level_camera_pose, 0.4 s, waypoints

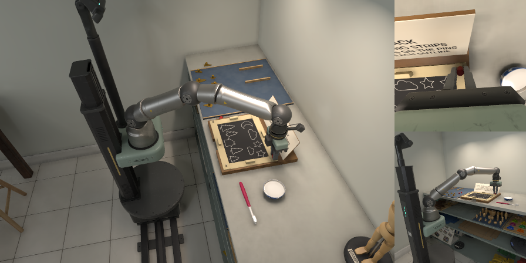R 246 962 796, 0 100 0, 17 0 -99, 16. Base. Camera 1010, -6 71 70, 100 8 0
R561741449500600500517500401016 B500500500

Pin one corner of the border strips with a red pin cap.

R562745449500600500517500401000
